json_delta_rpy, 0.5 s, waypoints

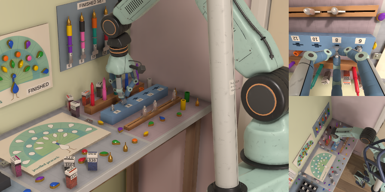R 496 97 73, 3 -12 -99, 23 97 -11, 7, tips 0 -12 146, 10 6 146, -10 5 146. Camera -739 886 733, 74 -53 -41, -57 -82 2

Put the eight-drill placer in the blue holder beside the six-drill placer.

{"arm": {"position": {"x": 1.3, "y": -3.0, "z": -8.7}, "rotation": {"roll": 5.5, "pitch": 1.3, "yaw": 0.5}, "grip": 0.00, "thumb": {"thumb_x": 0.0, "thumb_y": 9.2, "thumb_z": -3.9}, "index": {"index_x": -12.3, "index_y": -6.5, "index_z": -7.1}, "middle": {"middle_x": 11.4, "middle_y": -6.4, "middle_z": -6.9}}}
